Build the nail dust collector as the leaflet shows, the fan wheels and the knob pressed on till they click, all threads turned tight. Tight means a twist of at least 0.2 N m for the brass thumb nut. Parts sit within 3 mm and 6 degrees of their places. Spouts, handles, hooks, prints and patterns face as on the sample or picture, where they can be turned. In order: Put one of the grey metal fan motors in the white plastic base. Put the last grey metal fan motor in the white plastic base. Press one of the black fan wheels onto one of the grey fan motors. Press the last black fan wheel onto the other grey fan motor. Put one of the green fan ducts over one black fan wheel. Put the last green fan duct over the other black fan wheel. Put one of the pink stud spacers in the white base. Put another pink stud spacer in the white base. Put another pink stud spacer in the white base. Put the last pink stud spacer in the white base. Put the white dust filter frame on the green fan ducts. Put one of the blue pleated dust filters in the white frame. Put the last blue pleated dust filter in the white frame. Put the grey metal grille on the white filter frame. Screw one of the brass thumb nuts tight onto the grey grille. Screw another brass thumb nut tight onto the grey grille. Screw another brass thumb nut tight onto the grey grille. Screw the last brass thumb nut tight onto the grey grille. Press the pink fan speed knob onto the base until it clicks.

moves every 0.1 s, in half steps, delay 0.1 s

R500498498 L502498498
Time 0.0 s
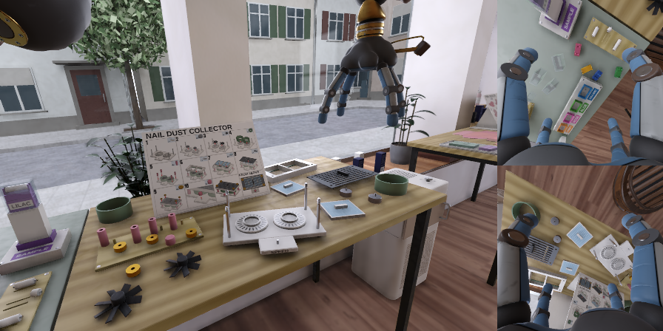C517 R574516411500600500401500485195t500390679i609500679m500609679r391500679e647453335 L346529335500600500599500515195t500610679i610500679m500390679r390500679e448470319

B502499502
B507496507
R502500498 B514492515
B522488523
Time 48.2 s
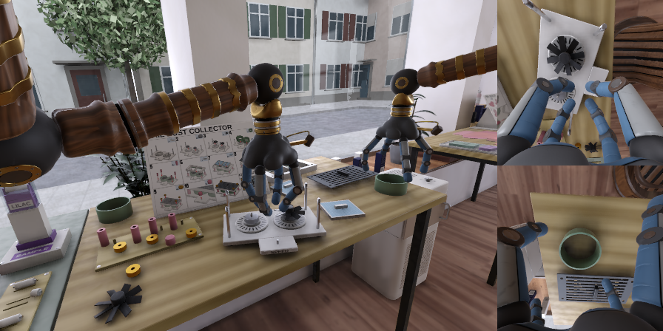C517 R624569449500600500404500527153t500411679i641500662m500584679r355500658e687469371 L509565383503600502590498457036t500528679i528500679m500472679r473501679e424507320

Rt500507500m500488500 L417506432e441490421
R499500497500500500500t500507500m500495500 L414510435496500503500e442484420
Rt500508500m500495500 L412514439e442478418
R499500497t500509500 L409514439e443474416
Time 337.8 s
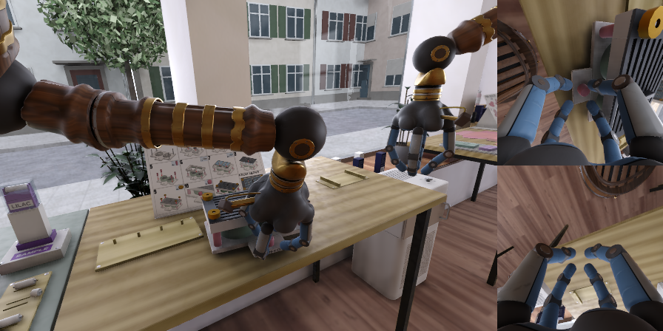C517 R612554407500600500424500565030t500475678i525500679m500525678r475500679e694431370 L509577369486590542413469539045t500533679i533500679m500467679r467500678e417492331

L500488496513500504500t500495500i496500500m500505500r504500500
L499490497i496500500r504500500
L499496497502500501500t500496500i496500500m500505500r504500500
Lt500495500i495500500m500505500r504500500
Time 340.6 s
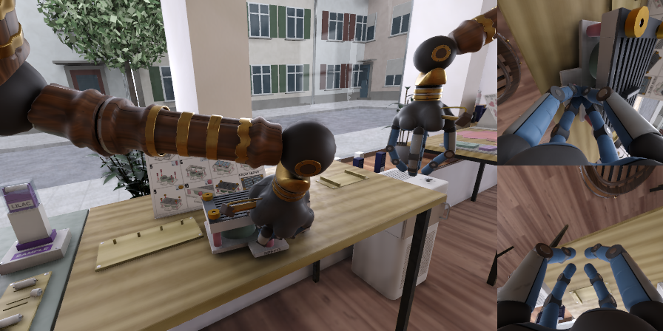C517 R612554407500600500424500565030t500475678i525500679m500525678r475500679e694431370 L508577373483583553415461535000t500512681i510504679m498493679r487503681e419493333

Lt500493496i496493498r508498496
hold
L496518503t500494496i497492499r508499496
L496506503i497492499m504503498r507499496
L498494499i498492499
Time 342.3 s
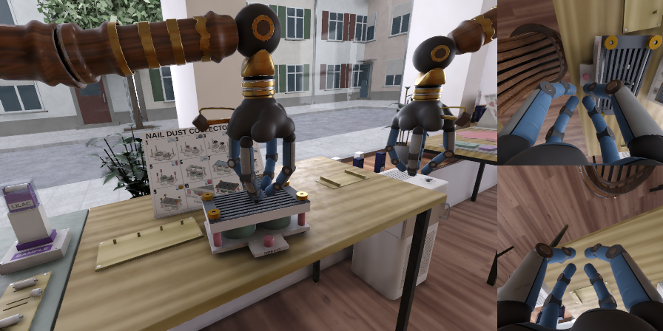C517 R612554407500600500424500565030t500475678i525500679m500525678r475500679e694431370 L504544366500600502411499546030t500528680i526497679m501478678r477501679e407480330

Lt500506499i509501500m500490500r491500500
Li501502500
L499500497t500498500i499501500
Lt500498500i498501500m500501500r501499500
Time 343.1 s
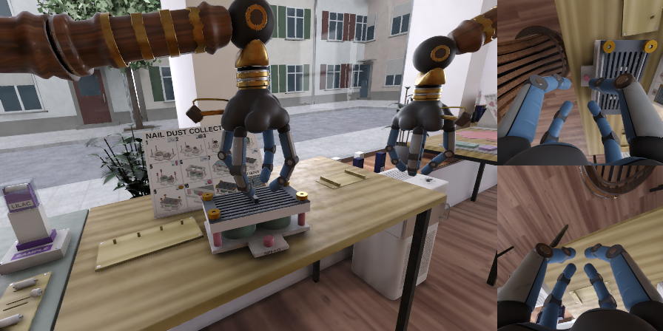C517 R612554407500600500424500565030t500475678i525500679m500525678r475500679e694431370 L502541365500600500411500546052t500536679i537499679m500464678r464500679e405478329

Lt500499500i499501500
hold
Lt500499500i498500500m500501500r501500500
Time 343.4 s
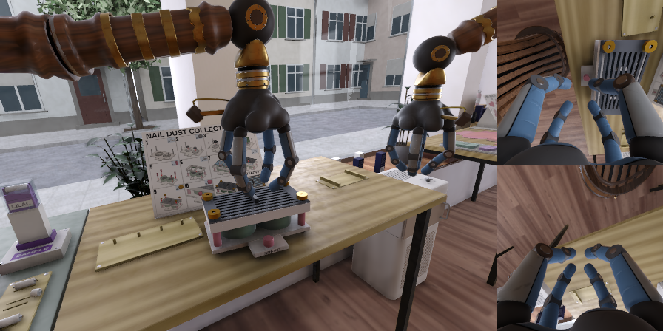C517 R612554407500600500424500565030t500475678i525500679m500525678r475500679e694431370 L502541365500600500411500546052t500536679i536500679m500464678r464500679e405478329

Li499500500
done
